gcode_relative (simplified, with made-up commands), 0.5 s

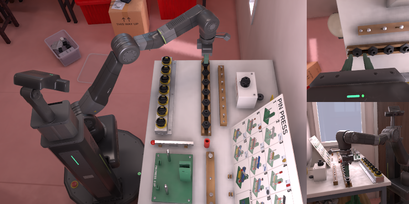R 196 -652 71, -1 0 -100, -98 22 1, 31. Base. Camera -758 -384 1155, 57 1 -82, -13 -99 -11

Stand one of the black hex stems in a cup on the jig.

G91 G1 X2.8 Y0.3 Z-24.4 A-0.4 B-0.4 C0.0 S0.4
